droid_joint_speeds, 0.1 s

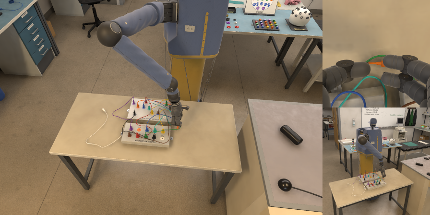R joints 108 29 -141 123 -34 -10 -172, 603 -115 47, 6 20 -98, 96 -29 0, 17, tips 0 -20 159, 15 19 160, -15 19 160. Torso joints 729. Base. Camera 1490 -229 1249, -64 -1 -77, -1 100 0

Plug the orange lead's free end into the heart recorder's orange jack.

[-0.03, -0.18, -0.26, -0.10, 0.31, -0.04, -0.02, 0.89, 0.000, 0.000, 0.000, 0.000, 0.000, 0.000, 0.000, 0.000, 0.000, 0.005, 0.000, 0.000, 0.00]
